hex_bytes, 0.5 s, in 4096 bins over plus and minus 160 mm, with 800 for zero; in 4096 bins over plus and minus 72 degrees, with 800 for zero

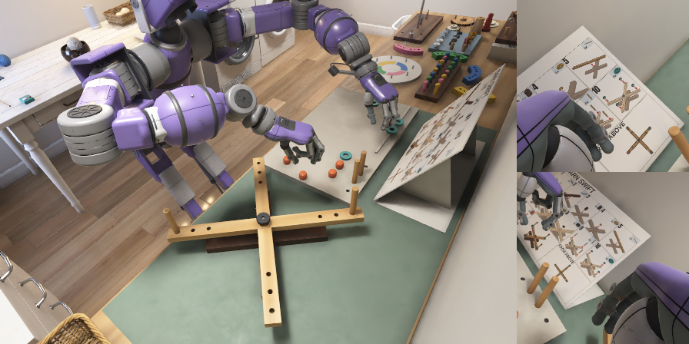R 58 545 595, 20 98 -3, 97 -21 -13, 29, tips 15 25 124, 24 68 125, 6 69 126, -10 40 66. L 291 582 764, 11 98 -17, -52 21 83, 28, tips 15 -25 124, 24 -68 126, 6 -68 125, -10 -40 66. Base. Camera 736, -7 70 71, 99 10 0

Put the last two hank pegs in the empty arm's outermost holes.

ADAC8FA3C7FA7E18B7B36800800800800800800800800800800800800800800800800800800B3A800800800800800800800800800800800800800800800
